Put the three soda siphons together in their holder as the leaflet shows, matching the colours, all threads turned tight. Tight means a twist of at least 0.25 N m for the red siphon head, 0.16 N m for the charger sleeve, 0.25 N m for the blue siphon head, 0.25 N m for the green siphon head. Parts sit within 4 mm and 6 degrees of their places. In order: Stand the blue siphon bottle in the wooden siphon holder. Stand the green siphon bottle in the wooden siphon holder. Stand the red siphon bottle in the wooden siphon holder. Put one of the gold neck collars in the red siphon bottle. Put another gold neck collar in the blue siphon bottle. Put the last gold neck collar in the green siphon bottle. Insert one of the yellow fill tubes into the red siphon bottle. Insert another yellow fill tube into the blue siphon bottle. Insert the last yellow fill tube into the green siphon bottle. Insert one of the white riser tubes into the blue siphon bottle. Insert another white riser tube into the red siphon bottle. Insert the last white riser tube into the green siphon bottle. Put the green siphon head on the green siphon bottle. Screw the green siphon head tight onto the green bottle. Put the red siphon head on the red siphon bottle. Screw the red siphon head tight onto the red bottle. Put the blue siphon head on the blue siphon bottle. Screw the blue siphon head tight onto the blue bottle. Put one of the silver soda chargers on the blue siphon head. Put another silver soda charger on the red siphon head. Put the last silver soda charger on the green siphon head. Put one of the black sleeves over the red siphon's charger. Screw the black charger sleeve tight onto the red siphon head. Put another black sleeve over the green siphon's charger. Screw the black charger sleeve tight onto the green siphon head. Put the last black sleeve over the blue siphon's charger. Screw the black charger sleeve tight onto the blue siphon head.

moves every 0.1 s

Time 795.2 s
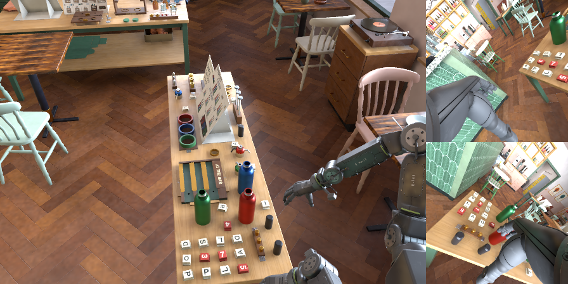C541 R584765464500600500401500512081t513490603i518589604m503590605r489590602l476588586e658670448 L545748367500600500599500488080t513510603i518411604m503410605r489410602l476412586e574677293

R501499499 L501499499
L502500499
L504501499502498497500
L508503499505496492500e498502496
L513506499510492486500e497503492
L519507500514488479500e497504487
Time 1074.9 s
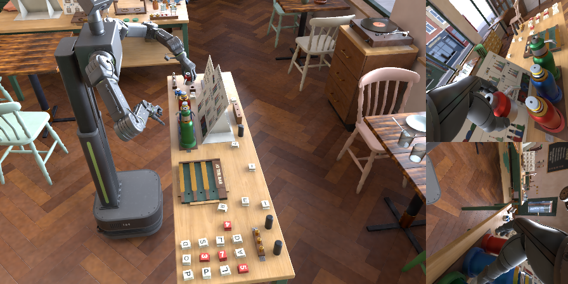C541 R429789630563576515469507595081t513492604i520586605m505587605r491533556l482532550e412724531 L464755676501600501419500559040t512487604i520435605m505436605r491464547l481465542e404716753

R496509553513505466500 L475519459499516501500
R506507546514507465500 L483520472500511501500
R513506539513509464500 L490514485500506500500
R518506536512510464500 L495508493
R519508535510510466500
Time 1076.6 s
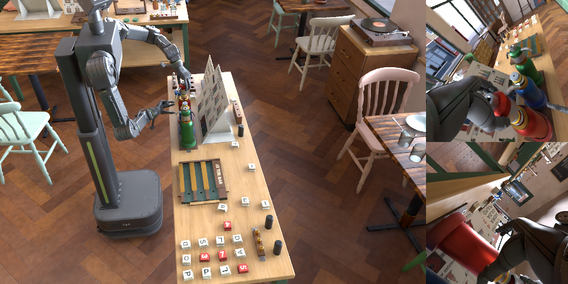C541 R441797666599500512488500599081t513492604i520586605m505587605r491533556l482532550e394761571 L459761667500600501427500568040t513488604i520435605m505436605r491464547l481465542e406722749

Rt500499500i499502500m499501500r500498510l501499503
Rt500498499i498502499m499502500r499507531l501501522
Rt500498499i498503499m498502500r497538545l498521539
Rm499502500r498552534l493550532
Rt500499500r499543513l494552512
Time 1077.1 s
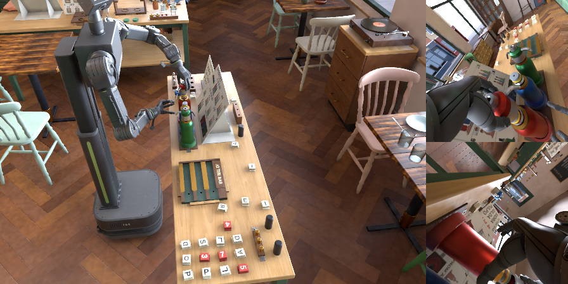C541 R441797666599500512488500599081t513490603i518590604m503589605r489573604l478565592e394761571 L459761667500600501427500568040t513488604i520435605m505436605r491464547l481465542e406722749

Rr501523500l497531498
Rr500511498l500511496
R501500500t500503501i500497501m500497500r500503499
R507500501t500505502i500498501m500499500
R515500503t500512503i500495502m500497500
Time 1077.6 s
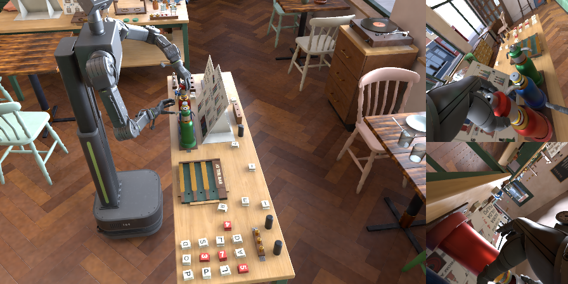C541 R443797666599500512488500599081t513493604i518587605m504588605r489587602l477583588e395761571 L459761667500600501427500568040t513488604i520435605m505436605r491464547l481465542e406722749

R522500503t500503501i500497501m500499500
R527500503t500497499i500499500m500499500
R529499503
R528500503t500497499
R527499503
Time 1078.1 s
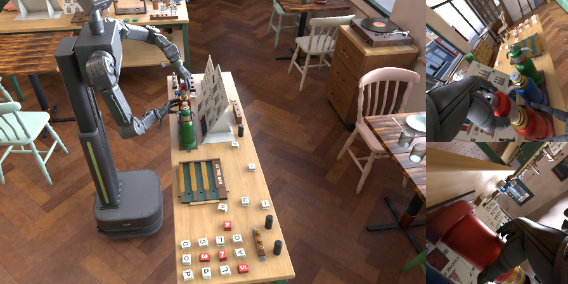C541 R453797667599500511489500599081t513493604i518586605m504587605r489587602l477583588e400760574 L459761667500600501427500568040t513488604i520435605m505436605r491464547l481465542e406722749

R523500502
R516499502
hold
hold
Rt500504500i500496500m500498500r500497500l499497502
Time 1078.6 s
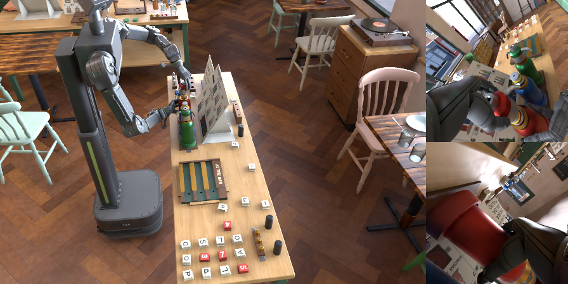C541 R459797668599500512488500599080t513493604i518585605m504587605r489587602l477583588e403759576 L459761667500600501427500568040t513488604i520435605m505436605r491464547l481465542e406722749

Rt500507500i500494500m500495500r500495500l499495502
Ri500495500r500495500
Rt500506500i500495500m500495500r500495500l500498501
Rt500501500i500497500m500495500r500495500
Ri500499500m500495500r500495500
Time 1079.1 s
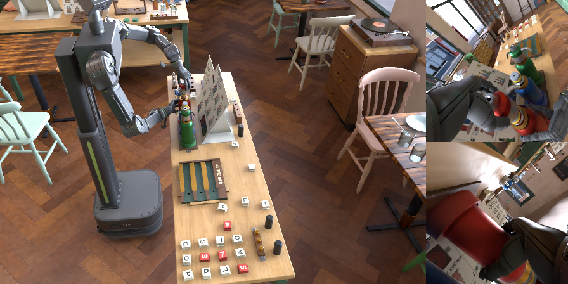C541 R459797668599500512488500599068t513498604i517579605m504579605r489579602l476579590e403759576 L459761667500600500427500568040t513488604i520435605m505436605r491464547l481465542e406722749

Rm500495500r500500501l500501500
Rt500507501i500497501m499500500r500499500l501500500
Rt500517501i500492501m500498500l500499500
Rt501525500i500487501m500495500r500498500
Rt501526498i500486500m500493499r500496500
Rl500495502
hold
Rt501525499m500494500r500495501
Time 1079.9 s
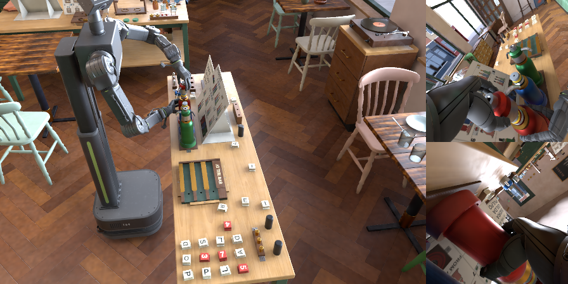C541 R459797668599500511489500599065t513501604i518578605m503578605r489579602l476578591e403759576 L459761667500600500427500568040t513488604i520435605m505436605r491464547l481465542e406722749

hold
Rl501499500
Rr500497500
Rl501496501 L499499500
L498500502498500500500
L497501504497500500500
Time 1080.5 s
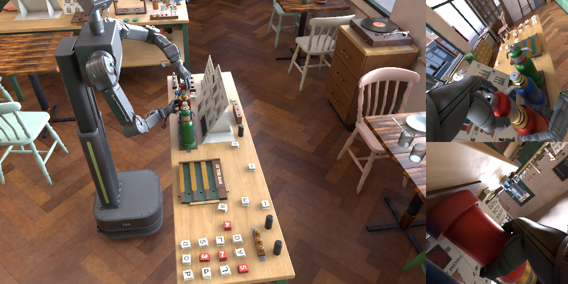C541 R459797668599500512488500599065t513500604i518578605m503578605r489579602l476578591e403759576 L459762668500600500427500568040t513488604i520435605m505436605r491464547l481465542e406722749

L497501504497500500500
hold
L499502501
L499505499
L499508499
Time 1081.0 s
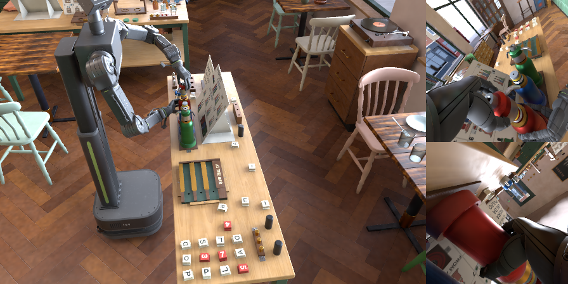C541 R459797668599500512488500599065t513500604i518578605m503578605r489579602l476578591e403759576 L459763669500600497427502568040t513488604i520435605m505436605r491464547l481465542e404722750

L499510499
L499512499
L499515499
L499515499
L498513499
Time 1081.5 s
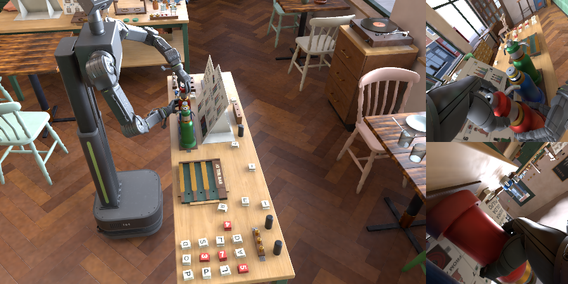C541 R459797668599500512488500599065t513500604i518578605m503578605r489579602l476578591e403759576 L459768668500600497427502568040t513488604i520435605m505436605r491464547l481465542e403724750

L499508499500500500500
hold
L499501499
hold
hold
Rt501533497i499483500m501492500r501495500 L499499499500512500500t502470492i498516497m500514496
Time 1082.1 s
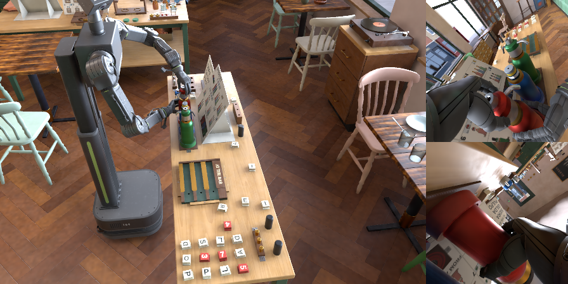C541 R459797668599500512488500599065t513500604i518578605m503578605r489579602l476578591e403759576 L458770668500600497427502569040t513487604i520434605m505436605r491464547l481465542e402725749

Rt501534496i499482500 L499500499500524500500t502469491i498517496m500515496
Rt501535496 L499500500500534500500t502468491
R499499499500500500500r500494500 L499500500500536500500t502476495i499513498m500512497
L500499500499527500500t501492499i500505500m500504499
L500499499499516500500t500501500i500499500m500499500
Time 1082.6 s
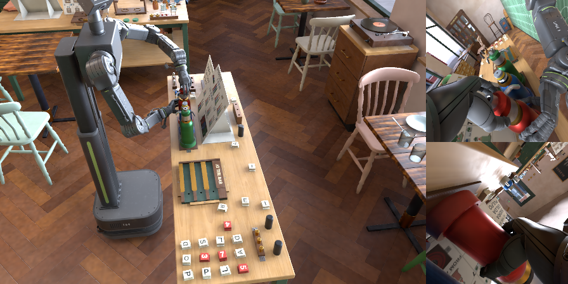C541 R458797668599500511489500599064t513501604i517578605m504578605r489579602l476578591e403759576 L459770668499600498460502591041t514488604i520433606m505435605r491464547l481465542e406720750

Lt499502500i500499500m500499500
Lt499502500i500499500m500499500
Lt499502500i500498500m500498500
Lt500505500i500495500m500494500r500501501l500500501
Lt500509500i500490500m500489500l501502502
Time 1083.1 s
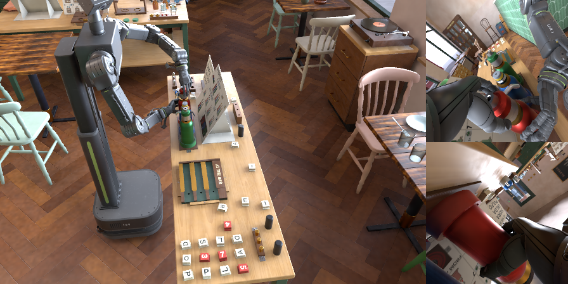C541 R458797668599500511489500599064t513501604i517577605m504578605r489579602l476578591e403759576 L459770668499600497463502593051t513493605i520428606m505430605r491465547l481465543e406720749

Lt500511500i500489500m500488500r500501505l500501503
Lr500501504l501502505
hold
Lr500502503l500500502
L498499500m501500500r500501503l500500501
L498496500497500498500r500500502l500500501
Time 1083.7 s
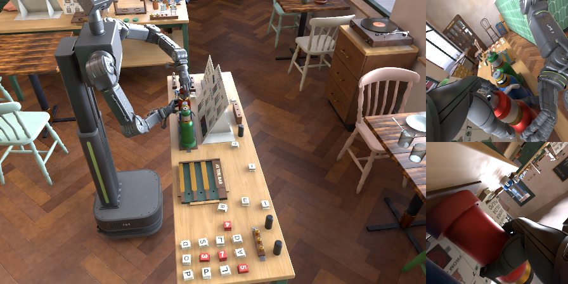C541 R458797668599500512488500599064t513501604i517577605m504578605r489579602l476578591e403759576 L459770668499600497463502593070t513502605i520419606m505420605r491467554l482467548e406720749

L498491501493500496500
L497485502489500494500r500499501l501500501
L497481503486500493500
L496480504484500492500r500500501
L497480503483500492500l500500501
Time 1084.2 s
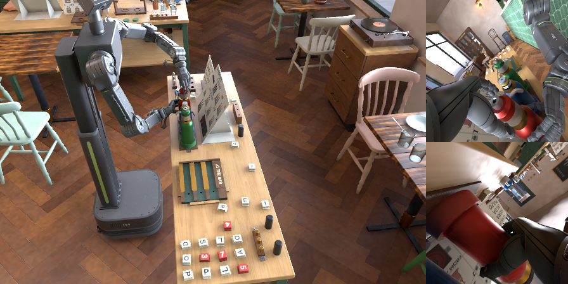C541 R458797668599500512488500599064t513501604i517577605m504578605r489579602l476578591e403759576 L458765669506598483464518592070t513502605i520419606m506420605r491466555l482467549e401719754

L497482502485500493500
L499486502488500495500
L508491502
L519495501496500498500
L529497495e519504487
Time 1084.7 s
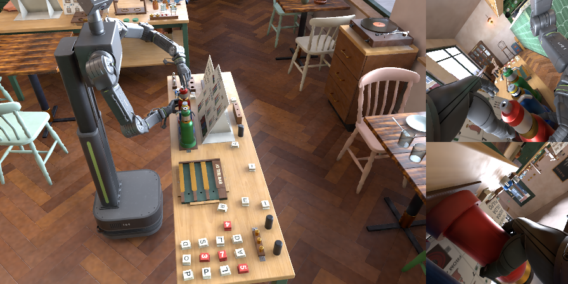C541 R458797668599500512488500599064t513501604i517577605m504578605r489579602l476578591e403759576 L460760670512594469466534588070t513502605i520419606m506420605r491466555l482467550e396720756

L534499486e528505481
Re504499501 L531500473
L523502462
L508506456
L492511455
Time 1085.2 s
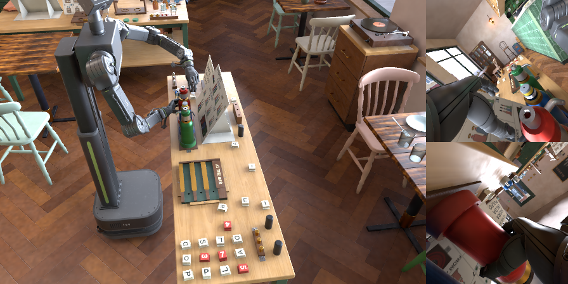C541 R459797668599500512488500599064t513501604i517577605m504578605r489579602l476578591e404759576 L471760660512594468466534588070t513502605i520419606m506420605r491466555l482467550e407722747

L476513462
L464512472
L460508486
L462504498
Rt500534496i500482500m500492500r501494501l500497501 L467501508
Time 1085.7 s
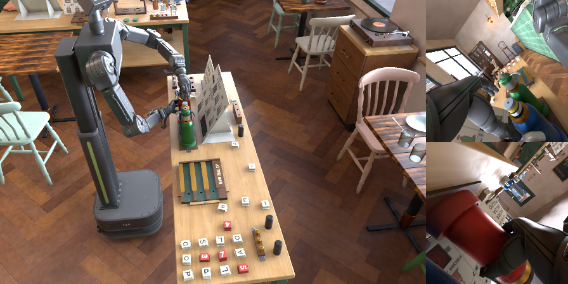C541 R458797668599500512488500599064t513501604i517577605m504578605r489579602l476578591e404759576 L459765650513594468466534588070t513502605i520419606m506420605r491466555l482467550e406726746

L473500513
L482500511
L489500507
hold
hold
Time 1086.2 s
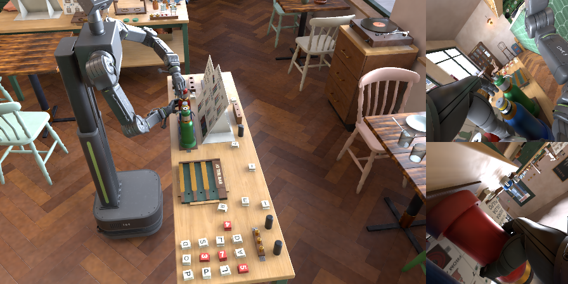C541 R458797668599500511489500599064t513501604i518577605m504578606r490579602l476578591e404759576 L453765654513594468466534587069t512501605i520419606m506420605r491466555l482467550e400725751

hold
hold
L496500511
L495500523t501502500
L501500535
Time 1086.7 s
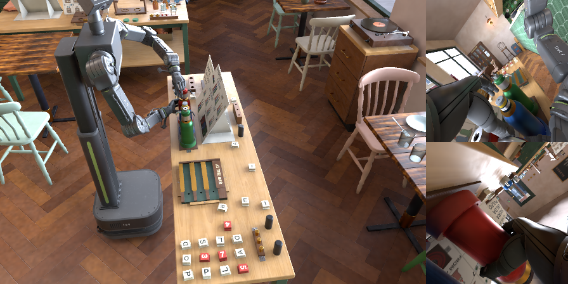C541 R458797668599500511489500599064t513501604i518578605m504578606r490579602l476578591e404759576 L452765657513594468466534588069t513501605i520419606m506420605r491466555l482467550e398724753

Rm500492499r500495500l501496501 L510500539t501503499
L524500535t500503499
L536500525
L543500508
L543499492t498502500
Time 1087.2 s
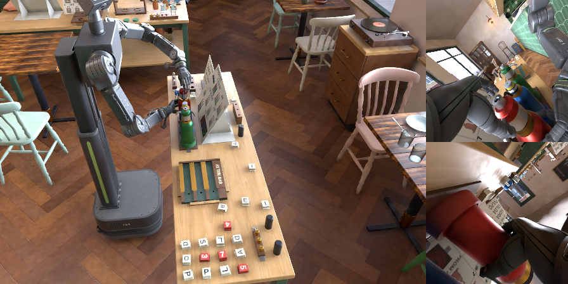C541 R459797668599500511489500599064t513501604i518577605m504578605r490579602l477577591e404759576 L461765669512594468466534587071t515503604i520419606m506420605r491466555l482467550e398721755

L536499475e533506475
L525499463t497500500e534504473
L508499456t497498500
L492499455t497497500
L475499462t498496500
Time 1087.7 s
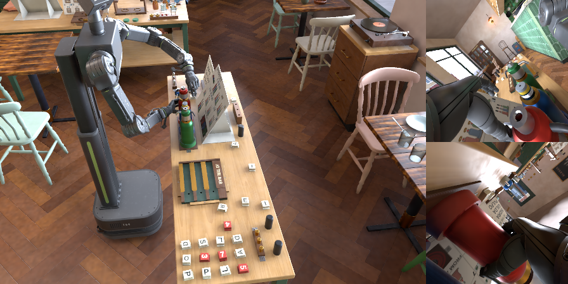C541 R459797668599500511489500599064t513501604i517577605m504577605r490579602l476577591e404759576 L470765656512594468466534588074t511506604i520419606m506420605r491466555l482467550e409723745

L463499473t500495501
L456499490
L454500506t504498501
L461500523t504500500
L472500535t505502500
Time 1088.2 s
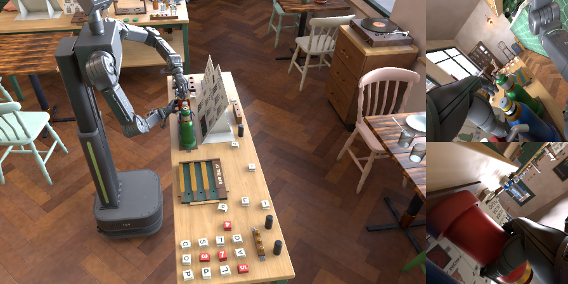C541 R458797668599500511489500599064t513501604i518577605m504578605r490579602l477578590e404759576 L455765653513594468466534588066t510498605i520419606m506420605r491466555l482467550e403724750

L489500542t504503500
L505500543t503504499
L523500536t501505499
L535500525
L543500508t498504499
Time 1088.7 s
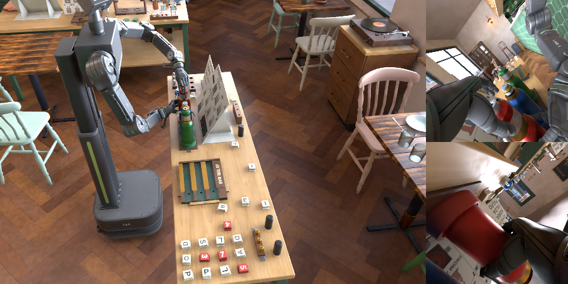C541 R458797668599500511489500599064t513501604i518577605m504578605r490579602l477577591e404759576 L458766668513594468466534587069t516501604i520419606m506420605r491466555l482467550e397719756

L543499492
L536499476t497502500e534505475
L525499463t496501500
L509499456t496499501
L493499455t497497501
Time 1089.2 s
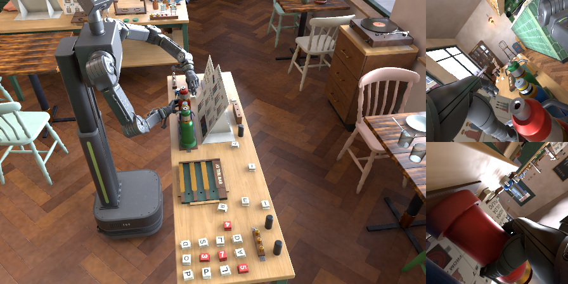C541 R459797668599500511489500599064t513501604i517577605m504578605r490579602l476577591e404759576 L471766660512594468466534588075t513507604i520419606m506420605r491466555l482467550e409721747

L475499462t498496501
L463499473t500495501
L455499489t501495501
L454499506t503496500
L461500523t504499500
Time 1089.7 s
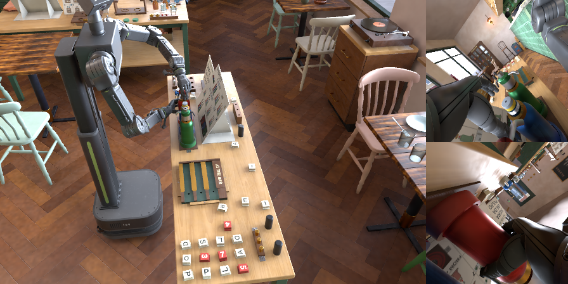C541 R458797668599500511489500599064t513501604i517577605m504578605r490579602l477577591e404759576 L458766651513594468466534588067t509499605i520419606m506420605r491466555l482467550e407722748

L472500535
L489501542t504503500
L505500542t503504499
L523500536t502505499
L535500525t500505499
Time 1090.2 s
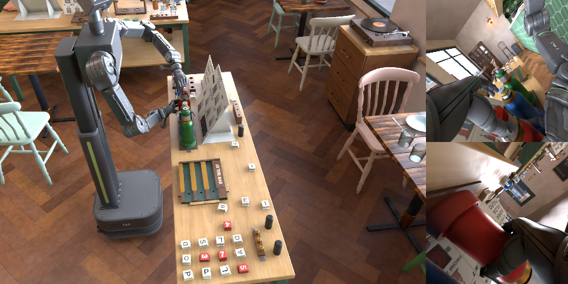C541 R458797668599500511489500599064t513501604i518577605m504578605r490579602l477577591e404759576 L455766666513594468466534587068t515500605i520419606m506420605r491466555l482467550e398717757

L542500509t499504499e519503487
Rt499534496r500494501l500497501 L543499492t498504500e529505479
L537499476t497502500e534505474
L526499464t496500500
L510499457t496498500
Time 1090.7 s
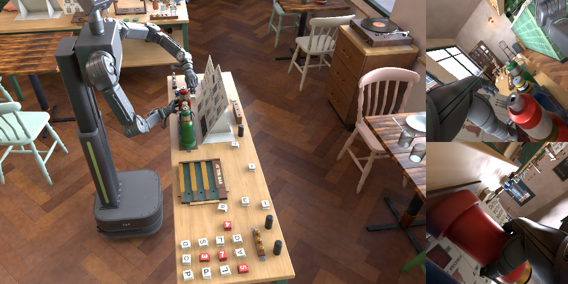C541 R459797668599500511489500599064t513501604i517577605m504578605r489578603l476577591e404759576 L470766663512594468466534587074t514506604i520419606m506420605r491466555l482467550e407719749

Rr500496500l501498501 L495499457
L484498464t498496501
L477499472t499495501
Rl501500500 L476499482
L478497489t502495501i500501500m500502500
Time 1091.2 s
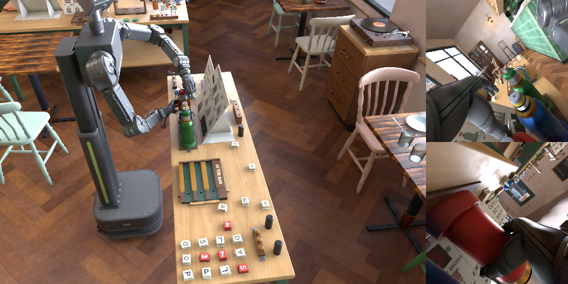C541 R458797668599500511489500599064t513501604i517577605m504578605r489579603l476578591e404759576 L466766650513594468466534588071t509503604i520419606m506420605r491466555l482467550e412719745

L485489494t503494501i500504500m500505500
L492479498500499501500t503495500
L496473503502494502500i500503500m500504500
L497473510505487503500t502500500i500500499m499500500
L496482517509477505500t501493500i500504500m500505499r500500499l500500499
